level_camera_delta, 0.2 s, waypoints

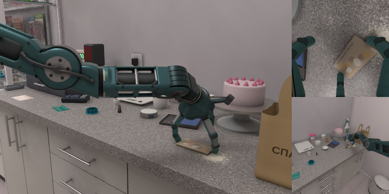R 167 304 726, 24 93 28, -59 37 -72, 121, tips 0 -67 153, 60 34 152, -60 35 152. Camera 332, 0 24 97, 100 0 0

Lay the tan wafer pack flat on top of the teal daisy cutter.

R500504500500500500493t500499500i496498501m504498501
